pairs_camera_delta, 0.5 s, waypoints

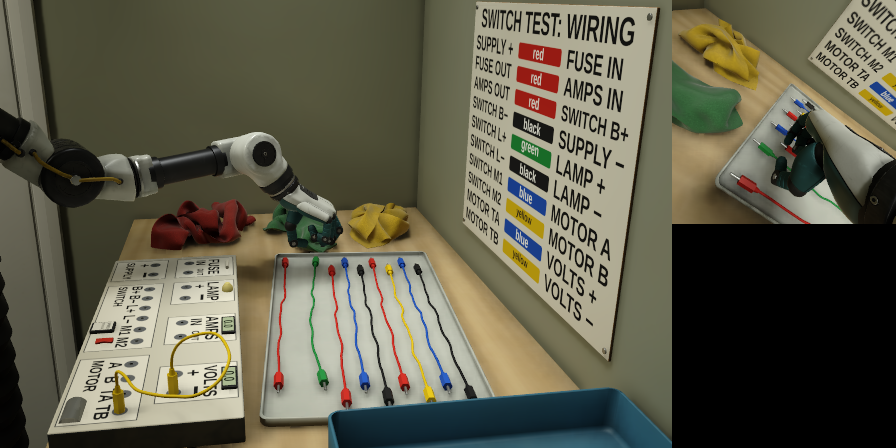R -42 47 1326, -2 92 39, 99 -4 15, 10, tips 18 29 107, 17 65 108, 6 43 74, -10 40 66, -22 39 59. Base. Camera 503, 0 -95 -31

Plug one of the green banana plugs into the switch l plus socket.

position x=+4 y=+42 z=+15 rotation rx=+0.0 ry=-6.8 rz=-2.2 grip=-1 thumb thumb_x=+0 thumb_y=+0 thumb_z=+0 index index_x=+0 index_y=+0 index_z=+0 middle middle_x=+0 middle_y=+0 middle_z=+0 ring ring_x=+0 ring_y=+0 ring_z=+0 little little_x=+0 little_y=+0 little_z=+0 | base forward=+0 left=+0 turn_left=+0.0
